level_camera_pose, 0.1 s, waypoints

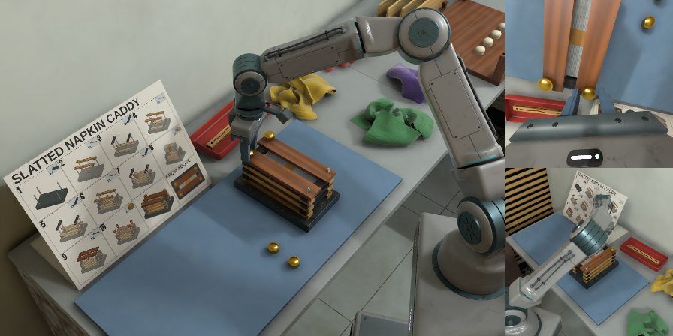R -10 948 943, -1 100 -1, -36 -2 -93, 35. Base. Camera 1091, 0 73 68, 100 0 0
R497737486499600499464498407035 B500500500

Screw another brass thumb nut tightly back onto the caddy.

R497737486499600499460498409000
